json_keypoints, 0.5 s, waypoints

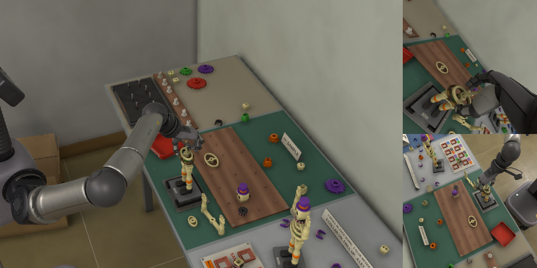R 532 -179 175, 0 0 -100, 98 -19 0, 44, tips 13 11 104, 20 67 105, 6 67 105, -9 34 55. Base. Camera -83 -1155 1245, 43 62 -66, 83 -56 1
{"arm": {"points": [532.6, -178.8, 294.7, 500.8, -172.9, 174.7, 563.8, -184.9, 174.6], "thumb": [12.8, 10.6, 104.3], "index": [19.8, 67.1, 105.0], "middle": [5.7, 67.5, 105.2], "ring": [-8.6, 34.1, 55.4]}, "base": [0.0, 0.0, 0.000]}

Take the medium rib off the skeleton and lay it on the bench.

{"arm": {"points": [532.9, -178.7, 286.3, 501.1, -172.7, 166.4, 564.3, -184.7, 166.3], "thumb": [12.8, 11.0, 104.3], "index": [19.8, 67.3, 105.0], "ring": [-8.6, 34.1, 55.5]}}
